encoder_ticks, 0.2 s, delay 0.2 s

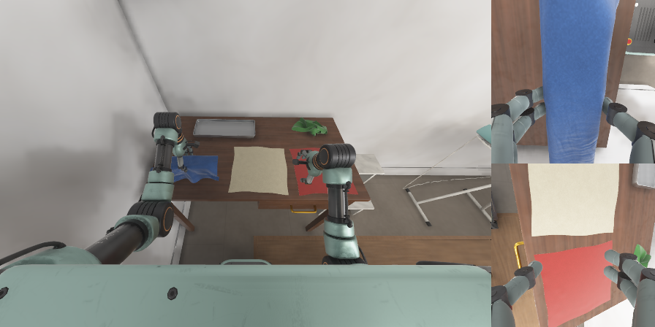R joints 5 4 121 7 -100 3, 502 -222 991, 42 5 -91, 91 0 42, 80, tips 0 -49 146, 12 48 147, -12 48 147. L joints 30 4 80 3 -110 -1, 566 286 940, 0 0 -100, -100 0 0, 65, tips 0 42 145, 12 -40 147, -12 -39 147. Torso joints 807. Base. Head 0 55. Camera 126 24 1560, 57 -1 -82, 0 -100 2
2101,2095,3420,2132,910,2082,80,0,-49,146,12,48,147,-12,48,147,2393,2097,2959,2084,793,2036,65,0,42,145,12,-40,147,-12,-39,147,807,0,0,2048,2049,2673

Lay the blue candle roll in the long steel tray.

2101,2095,3420,2133,910,2082,80,0,-49,146,12,48,147,-12,48,147,2397,2098,2959,2084,788,2035,50,0,33,144,12,-33,146,-12,-33,146,808,0,0,2048,2049,2673
